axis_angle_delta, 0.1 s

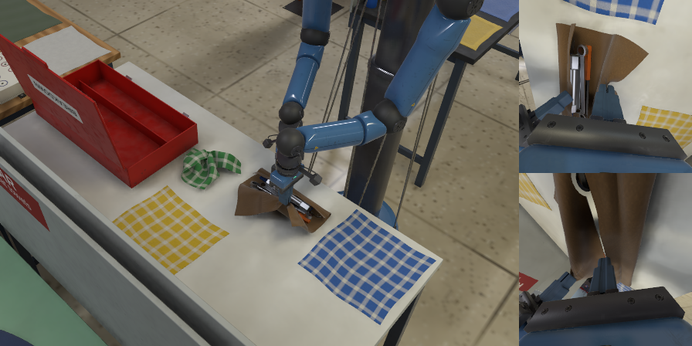R 407 -13 54, 60 48 -64, -73 0 -68, 0. L 494 48 109, 0 0 -100, 100 1 0, 2. Base. Camera 1336 678 1305, -52 -45 -72, -68 74 3

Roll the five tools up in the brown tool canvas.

right position: 0.0 0.0 0.0
left position: -2.1 0.0 0.4; rotation: 0.18 0.98 -0.13 0.2; gripper: 0.0
base: 0.0 0.0 0.0
